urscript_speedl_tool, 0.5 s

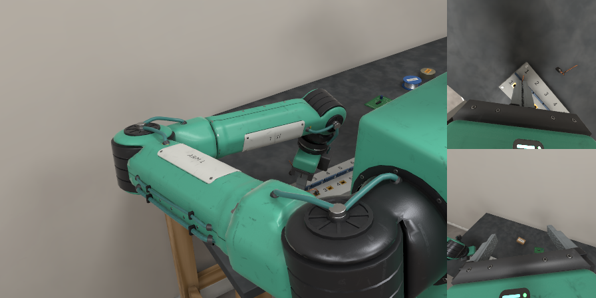R 418 264 980, -64 47 61, 59 -21 78, 110. L 130 704 797, -16 98 7, 39 0 92, 2. Camera 1601, -4 59 80, 100 6 0

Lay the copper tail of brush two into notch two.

speedl(in_tool([0.000, 0.000, 0.000, 0.00, 0.00, 0.00]), a=5) # right
rq_move(0) # right
speedl(in_tool([0.006, 0.054, 0.001, -0.15, -0.01, 0.84]), a=5) # left
rq_move(244) # left
